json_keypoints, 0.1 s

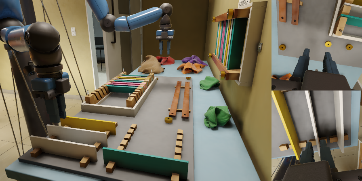R 306 -338 92, 0 -1 -100, 0 -100 1, 18. L 527 339 194, 0 0 -100, -100 0 0, 32. Base. Camera 667 -728 328, -28 90 -32, 96 28 -3
{"right": {"points": [306.3, -337.7, 212.3, 306.2, -319.4, 92.2, 306.3, -357.1, 92.4]}, "left": {"points": [527.0, 338.7, 313.6, 501.0, 338.8, 193.6, 552.7, 338.8, 193.6]}, "base": [0.0, 0.0, 0.000]}

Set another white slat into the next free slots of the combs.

{"right": {"points": [306.4, -337.6, 202.0, 306.4, -319.4, 81.9, 306.5, -357.1, 82.1]}, "left": {"points": [527.0, 338.3, 313.3, 501.0, 338.4, 193.3, 552.7, 338.4, 193.3]}, "base": [0.2, 0.0, 0.000]}
